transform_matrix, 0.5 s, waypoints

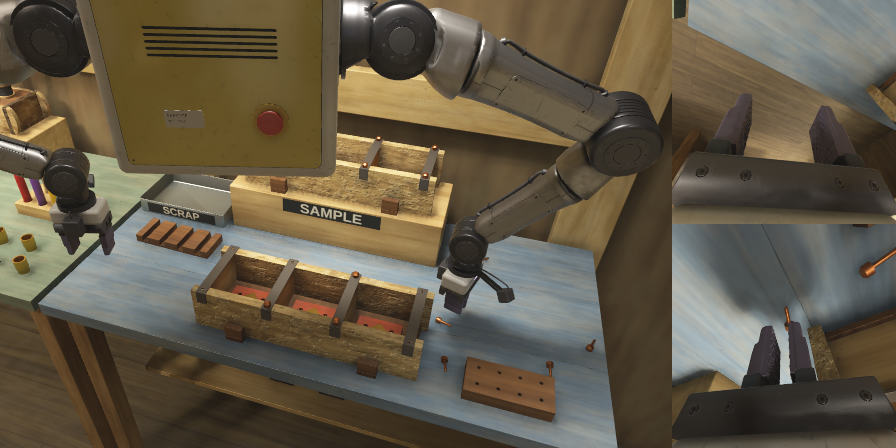R 93 -418 77, 0 0 -100, -82 57 0, 13. L 129 345 190, 0 0 -100, 0 -100 0, 61. Base. Camera -714 -141 888, 80 -2 -60, 0 -100 2
right matrix: -0.570 -0.822 0.001 0.093 -0.822 0.570 0.004 -0.418 -0.004 0.002 -1.000 0.077; gripper: 0.013
left matrix: 1.000 0.003 0.000 0.129 0.003 -1.000 0.002 0.345 0.000 -0.002 -1.000 0.190; gripper: 0.061
base: 0.000 0.000 0.000

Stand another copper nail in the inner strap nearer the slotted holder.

right matrix: -0.566 -0.824 0.001 0.093 -0.824 0.566 0.001 -0.419 -0.002 -0.001 -1.000 0.048
left matrix: 1.000 0.003 0.000 0.129 0.003 -1.000 0.002 0.344 0.000 -0.002 -1.000 0.191
